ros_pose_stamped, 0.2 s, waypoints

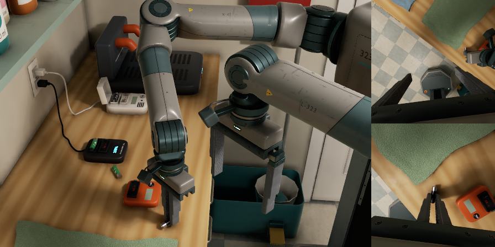R 587 -242 24, 0 0 -100, 2 -100 0, 13. L 576 -26 279, 0 0 -100, 0 -100 0, 128. Camera 1067 396 867, -52 -64 -57, -77 64 0
right_pose: {position: {x: 0.5871, y: -0.2423, z: 0.0238}, orientation: {x: -1.000, y: -0.012, z: 0.001, w: 0.001}}
right_gripper: {position: 0.0128}
left_pose: {position: {x: 0.5765, y: -0.0261, z: 0.2792}, orientation: {x: -1.000, y: -0.001, z: 0.001, w: 0.001}}
left_gripper: {position: 0.1280}

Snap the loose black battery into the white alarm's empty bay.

right_pose: {position: {x: 0.5824, y: -0.2537, z: 0.0584}, orientation: {x: -0.999, y: 0.048, z: -0.005, w: 0.008}}
right_gripper: {position: 0.0005}
left_pose: {position: {x: 0.5762, y: -0.0261, z: 0.2794}, orientation: {x: -1.000, y: -0.001, z: 0.001, w: 0.000}}
